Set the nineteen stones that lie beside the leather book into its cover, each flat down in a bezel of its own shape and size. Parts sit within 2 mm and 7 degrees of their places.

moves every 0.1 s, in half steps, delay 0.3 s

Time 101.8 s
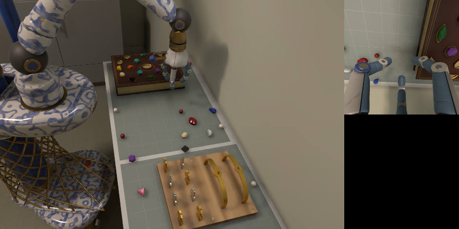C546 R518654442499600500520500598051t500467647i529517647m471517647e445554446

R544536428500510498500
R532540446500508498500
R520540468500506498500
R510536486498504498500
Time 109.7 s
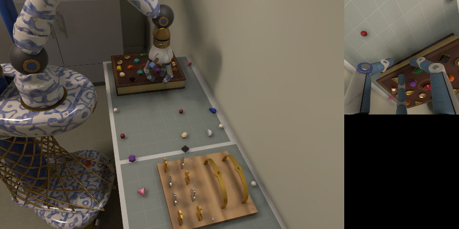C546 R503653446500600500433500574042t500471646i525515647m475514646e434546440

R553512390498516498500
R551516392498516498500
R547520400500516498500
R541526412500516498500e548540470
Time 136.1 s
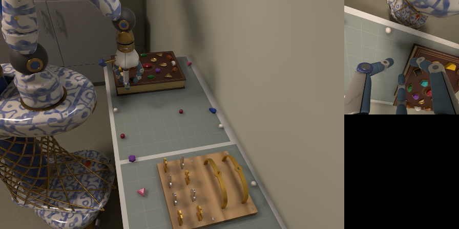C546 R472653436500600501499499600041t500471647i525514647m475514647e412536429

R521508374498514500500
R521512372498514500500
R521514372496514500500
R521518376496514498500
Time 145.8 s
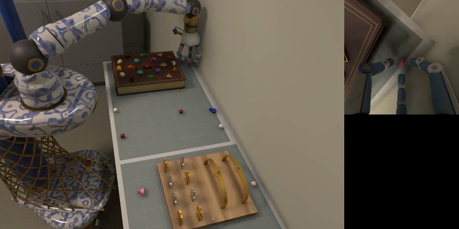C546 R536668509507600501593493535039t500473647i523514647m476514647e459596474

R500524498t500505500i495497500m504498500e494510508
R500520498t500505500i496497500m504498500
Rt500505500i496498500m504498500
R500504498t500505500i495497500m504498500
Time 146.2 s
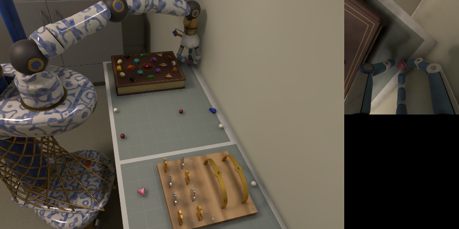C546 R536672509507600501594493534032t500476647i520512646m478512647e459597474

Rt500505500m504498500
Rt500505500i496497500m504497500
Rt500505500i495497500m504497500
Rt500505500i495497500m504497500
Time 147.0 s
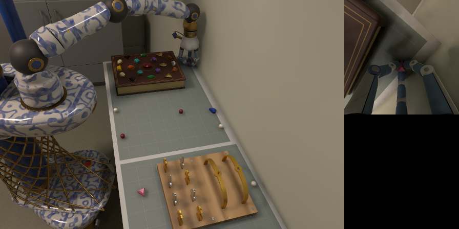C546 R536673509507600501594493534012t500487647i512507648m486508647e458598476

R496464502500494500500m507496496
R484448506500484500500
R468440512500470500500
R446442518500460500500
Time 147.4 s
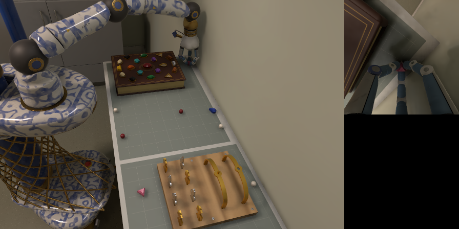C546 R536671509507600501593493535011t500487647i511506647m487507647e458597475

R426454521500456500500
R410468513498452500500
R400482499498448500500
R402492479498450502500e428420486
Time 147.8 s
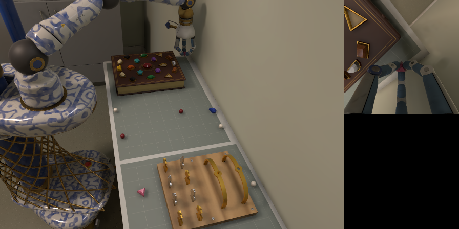C546 R528659512507600504583492556011t500487647i511506647m487507647e452586477

R414498465498456502500e442434478
R438502468498470502500
R462504476498482502500
R482508488
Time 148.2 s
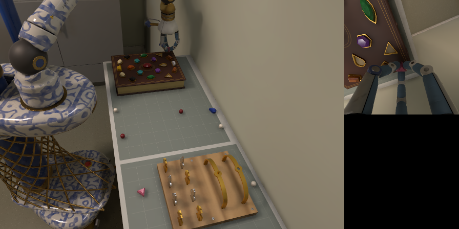C546 R507656510506600506557492582011t500487647i511506647m487507647e436567476

R494508496
R500506498
hold
hold
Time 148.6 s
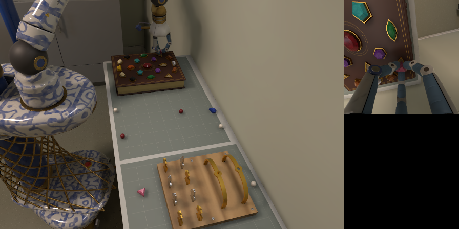C546 R500657506505600506547493588011t500487647i511506647m487507647e430560472

hold
R500500500
R500504500500502500500
R500506500
R500506498
R502506498
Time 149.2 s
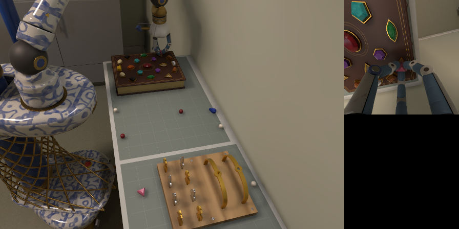C546 R500658506504600505547493588011t500487647i511506647m487507647e430560472

R502508500
R500506500
hold
hold
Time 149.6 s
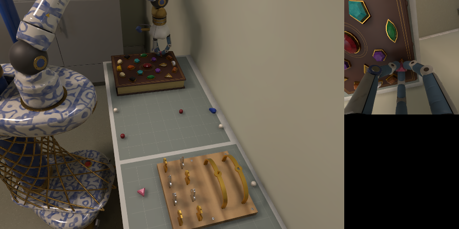C546 R500659506504600505548493588011t500487647i511506647m487507647e431561473

hold
R500502500t500504498i495497497m505498498
Rt500501499i498499499m502499499
Rt500499500i501500500m499500500
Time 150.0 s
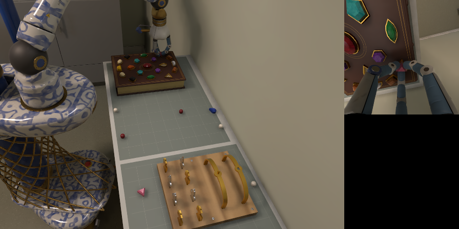C546 R500660506504600505548493588011t500487647i511506647m487507646e431561473

R500500500t500499500i501501500m499501500
R500496500t500498500i502501500m499501500
R500492500t500497500i502501500m498501500
R500482494t500494500i506503500m495503500
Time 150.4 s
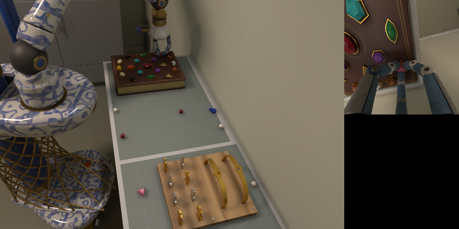C546 R500660506504600505548493588013t500486647i512506647m486507647e431561473

R500474480t500490500i509505500m492505500
R498476448i508505500m494504500
R497482416
R497486392498502502500m499501500e490464454
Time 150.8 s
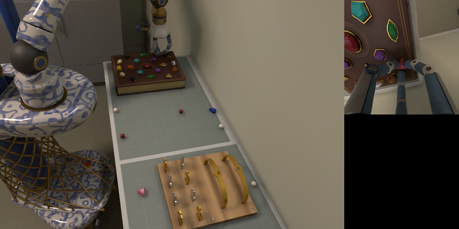C546 R500658505504600505548493588021t500482647i516508647m482509647e430560472

R495490378e492466452
R495494374498502502500e496468448
R495496372498502502500e500472448
R497498372e502476450
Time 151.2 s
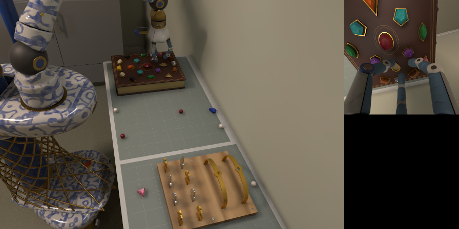C546 R500654486504600505549493587035t500475647i522513647m478513647e428553464

R495500372496502502500e504482452
R495500370496504502500e506486456
R495500372e508490458
R495500374e512492460
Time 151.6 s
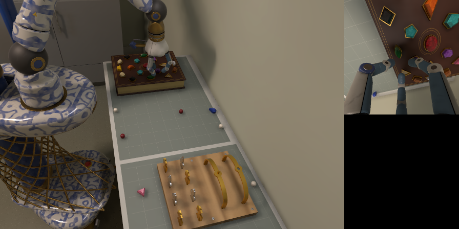C546 R498653459503600505550494587035t500475647i522513647m478513647e428547452

R497500374496502502500
R497500372
R495500372
R495500372498504500500
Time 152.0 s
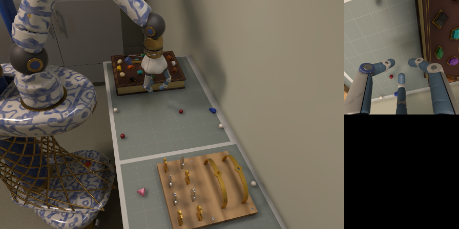C546 R497653432503600504551495586035t500475647i522513647m478513647e429544443

R495500372e530512466
R497500372496502502500
R495500374496502502500
R495500374
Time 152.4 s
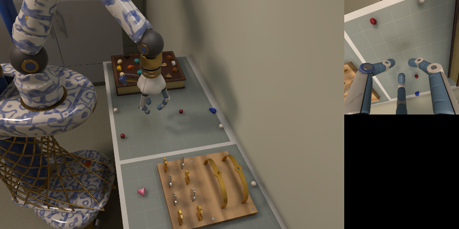C546 R496654404502600503553496585035t500475647i522513647m478513647e434544433

R495504372498502500500
R497508374496502500500e546530448
R495512376e546536444
R495518382498502500500
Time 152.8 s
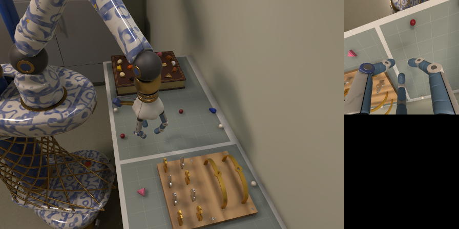C546 R495654377501600502554498584035t500475647i522513647m478513647e442548424

R495526392498502500500
R497534412496502500500
R500540432
R500542456
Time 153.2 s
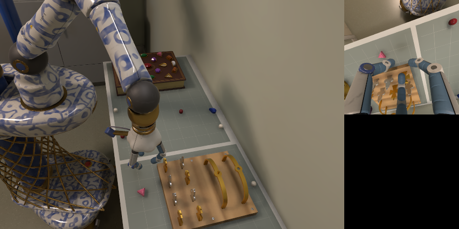C546 R494657351500600502555499584035t500475647i522513647m478513647e451556411

R500538478
R500526494
R502514498
hold
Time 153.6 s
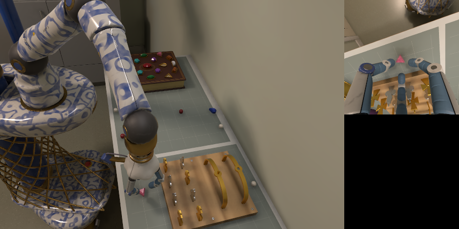C546 R493666338499600501555500583035t500475647i522513647m478513647e457564400

R500500502500502500500
hold
hold
hold
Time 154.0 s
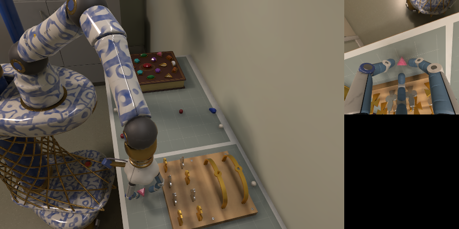C546 R493668337500600500556500583035t500475647i522513647m478513647e458566399

R500500500
R500506500t500505500i496498500m505497500
R500518500500498500500
R500524500t500505500i495498500
R500522500t500505500i495497500m505497500e510514500
R500514500t500505500i496497500m505497500
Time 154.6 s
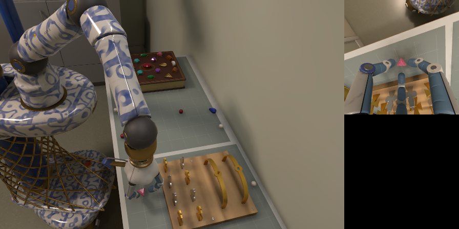C546 R493669337500600500556500583031t500477647i521512647m480512647e458566399

R500506500t500505500i495497500m505497500
Rt500505500i495497500m505497500
Rt500505500i495497500m505497500
Rt500503500i497498500m505497500
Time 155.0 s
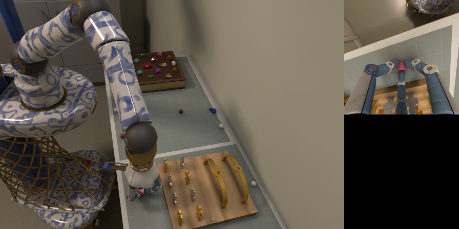C546 R493673337499600500555500583018t500483647i515509647m485508647e459568398

Rt500503498i496498497m504498497
Rt500506497i492495495m508496495
hold
Rm507496496
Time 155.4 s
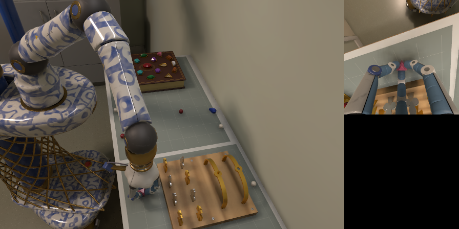C546 R493673337500600500555500583012t500486648i513507648m488507648e459568398

R500490500t500505497
R500474502
R500454508500498500500
R502438518500494500500
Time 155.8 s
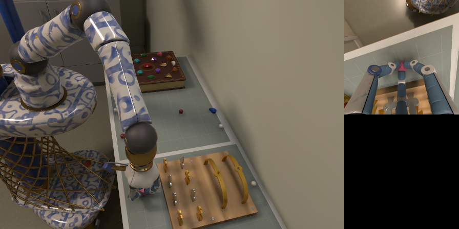C546 R493673337500600500555500583011t500487647i512507647m489506647e460568398

R504438534500492500500
R506450550500490500500
R508464568500490502500
R511478586500488502500e482470554
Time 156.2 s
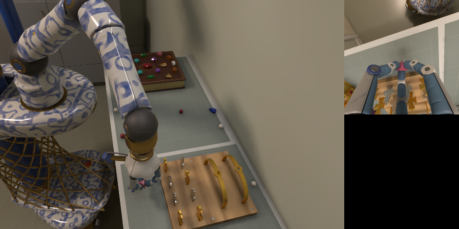C546 R494663340500600500553500585011t500487646i512507647m489506647e456563401

R515488602502488500500e482474560
R517496614502486500500
R517500620500484502500
R517500622500486502500
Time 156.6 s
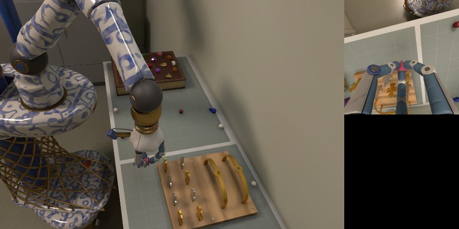C546 R496656356500600499546501589011t500487646i512507647m489506647e451556411

R517500624502486500500
R515500624502484500500e478488550
R515500624502484502500
R519500624502486500500
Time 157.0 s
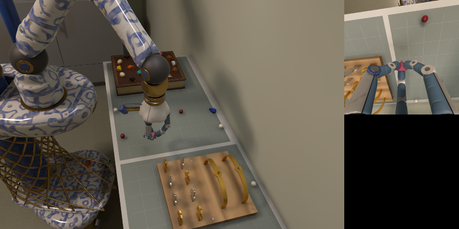C546 R500656382500600499536501593011t500487646i512507647m489506647e446551423

R517500622502486500500
R515500622502484500500
R517500624500484500500e492506548
R517500622500486500500e496510550
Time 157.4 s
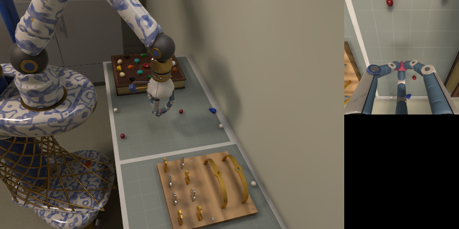C546 R503656408500600500526500597011t500487646i512507647m489506647e441548434

R517500624502486500500e498514546
R517500622502484500500
R515502618502484500500
R515502610502486500500
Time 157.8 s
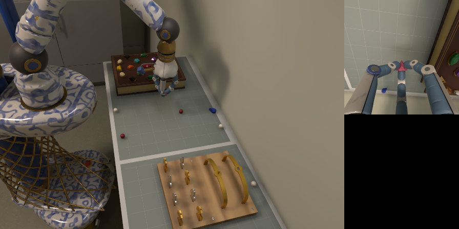C546 R507656435500600499515501599011t500487646i512507647m489506647e439549444

R511502590502490500500
R508502564502494500500
R504504534
R502506514500498498500
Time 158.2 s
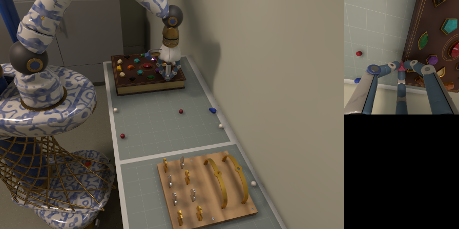C546 R510656459499600500504501600011t500487646i512507647m489506647e440553453

R500506502
hold
R500500498
hold
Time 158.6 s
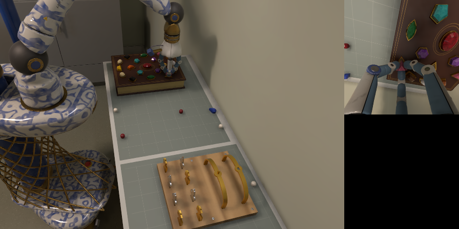C546 R511658466500600499502501600011t500487646i512507647m489506647e440556456

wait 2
R500504498500502500500
R500506498
R500508500e502506508
R500508500
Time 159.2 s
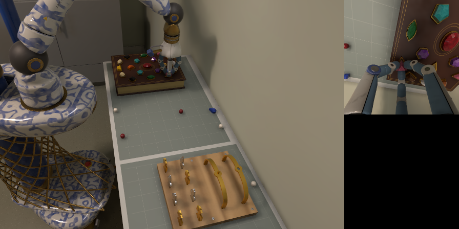C546 R511658466500600500502500600011t500487646i512507647m489506647e440556456

R500508500
hold
R500502500
hold
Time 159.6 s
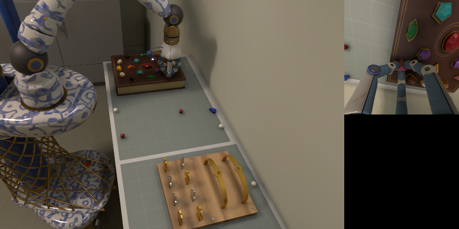C546 R511659466500600500503500600011t500487646i512507647m489506647e441556457

hold
R500502500t500504498i494497497m505496497
Rt500501499i498499499m502499499
Rt500499500i501500500m500501500
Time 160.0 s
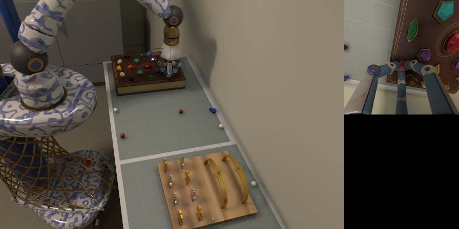C546 R511660466500600500503500600011t500487646i512507647m489506647e441557457

R500500500t500499500i501501500m499501500
R500498500t500498500i502501500m498501500
R500492498t500498500i502501500m498501500
R504476496500504500500t500495500i505503500m494503500
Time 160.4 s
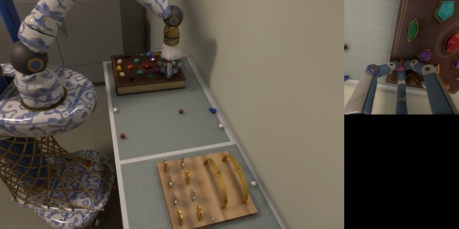C546 R511660466500600500503500600013t500485646i513507647m488507647e441557457

R512464490500510500500t500489500i509506500m490506500
R534470472502526500500t500485500i512508500m486508500
R560480452502542500500t500489500
R582494433502558500500m494504500
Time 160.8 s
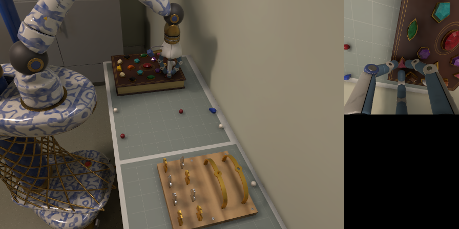C546 R512657465500600500505500600021t500481646i517509647m484509647e440556457

R593502423502570500500e568554488
R597508417502574498500i501500500e574564481
R595512419502574496500e574568471
R591518423502570496500e572574462
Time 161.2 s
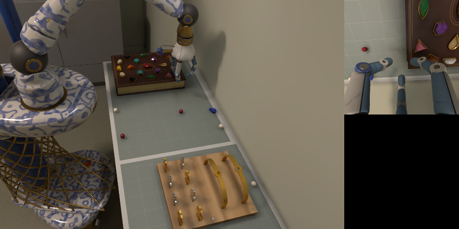C546 R526654454500600501539500592047t500469646i527516647m473516647e447560454

R584526429502564496500e568578458
R572536442502556496500
R558540454502550496500
R538542468502536496500
